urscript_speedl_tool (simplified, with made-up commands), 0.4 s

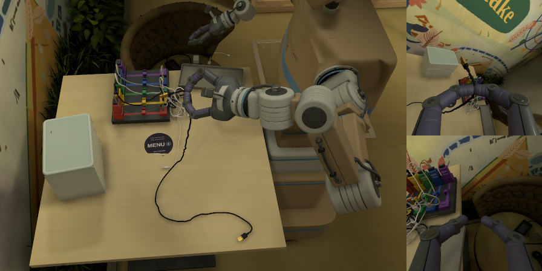R -31 1023 1172, -83 55 -7, 7 24 97, 22, tips 0 -20 146, 0 19 147. L -33 651 575, -76 40 52, 19 -63 76, 0, tips 0 6 131, 0 -6 132. Base. Camera 1124, 1 82 57, 100 -1 0

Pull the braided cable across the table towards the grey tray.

right: speedl(in_tool([0.000, 0.000, 0.000, 0.00, 0.00, 0.00]), a=5)
right: rq_move(209)
right: set_thumb([0.000, 0.000, 0.000])
right: set_index([0.000, 0.000, 0.000])
left: speedl(in_tool([-0.211, -0.024, 0.074, -0.28, -0.69, -0.30]), a=5)
left: rq_move(254)
left: set_thumb([0.000, 0.000, 0.000])
left: set_index([0.000, 0.000, 0.000])
set_base([0.000, 0.000, 0.000])
